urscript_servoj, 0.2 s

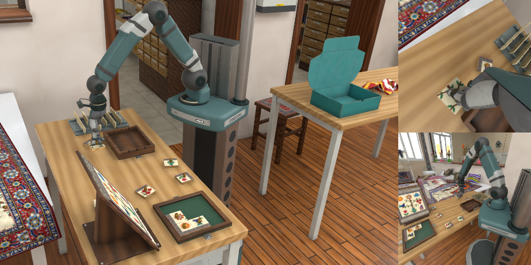R joints 25 27 115 38 83, 479 -159 88, 19 57 -80, -25 -76 -60, 0, tips 45 48 119, 20 43 118, 5 41 112. Torso joints 630. Base. Camera 1399 936 864, -74 -49 -46, -58 82 5
servoj([0.4428, 0.4682, 2.0088, 0.6598, 1.4487])
rq_move(255)
set_thumb([0.045, 0.048, 0.119])
set_index([0.020, 0.043, 0.118])
set_middle([0.005, 0.041, 0.112])
set_torso([0.630])
set_base([0.000, 0.000, 0.0000])

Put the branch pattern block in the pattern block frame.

servoj([0.3060, 0.4303, 2.0627, 0.6468, 1.5840])
set_thumb([0.043, 0.049, 0.119])
set_base([0.000, 0.000, -0.0004])
